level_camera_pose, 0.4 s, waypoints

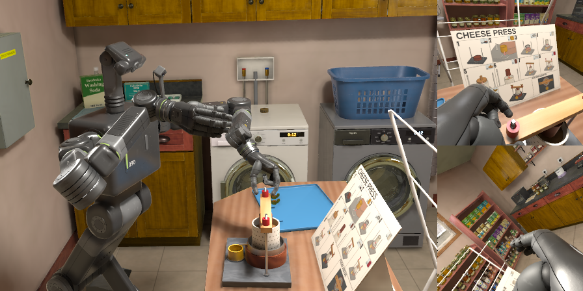R 1 350 1278, 97 16 16, 17 -4 -98, 96, tips 15 -12 123, 21 106 124, 4 106 125, -13 107 122, -28 104 102. L 127 665 1482, -12 78 -62, -98 0 19, 25, tips 15 -19 124, 15 -74 125, 6 -44 71, -10 -40 61, -22 -39 55. Base. Camera 874, -1 32 95, 100 3 0
R500587570597516516517496402096t500500500i500500500m500500500r500500500l500500500 L532666620488578438402500519025t500500500i500500500m500500500r500500500l500500500 B500500500

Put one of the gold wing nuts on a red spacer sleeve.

R500587570597515516517496402096 L532660620488577438402500520025i500499500m500500502r500501504l501500504
